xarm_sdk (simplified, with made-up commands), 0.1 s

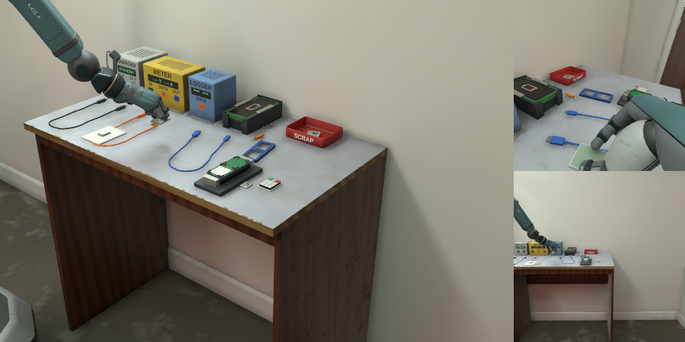R 491 506 883, -8 59 -81, 99 15 0, 9, tips 15 28 124, 16 60 125, 7 44 67. Base. Camera 1630 -562 1538, -54 70 -47, 79 61 0
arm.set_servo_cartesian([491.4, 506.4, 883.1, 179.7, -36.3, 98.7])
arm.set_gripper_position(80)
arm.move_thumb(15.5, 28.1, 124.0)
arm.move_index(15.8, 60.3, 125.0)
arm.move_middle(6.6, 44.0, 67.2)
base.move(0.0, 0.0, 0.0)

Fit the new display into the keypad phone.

arm.set_servo_cartesian([491.5, 506.6, 882.9, 179.6, -36.2, 98.6])
arm.set_gripper_position(0)
arm.move_thumb(15.6, 32.4, 123.1)
arm.move_index(16.0, 56.5, 123.9)
arm.move_middle(6.6, 43.9, 67.5)
base.move(55.9, 0.8, 1.9)
